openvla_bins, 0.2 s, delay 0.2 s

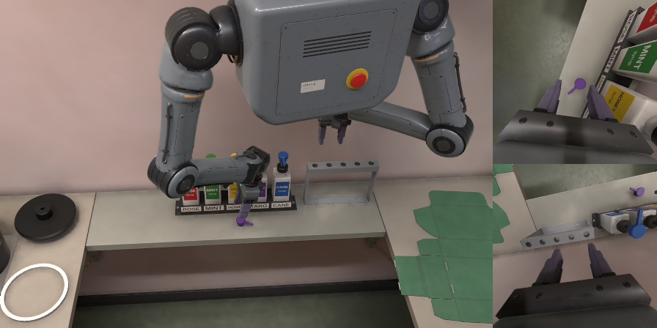R 265 -80 1561, -1 72 70, -100 4 -5, 50. L -18 141 1606, -22 73 64, -25 -68 69, 50. Base. Camera 1336, 1 -71 -70

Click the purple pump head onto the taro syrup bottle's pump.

128 128 128 128 128 128 134 129 132 140 128 135 135 137 128 128 128
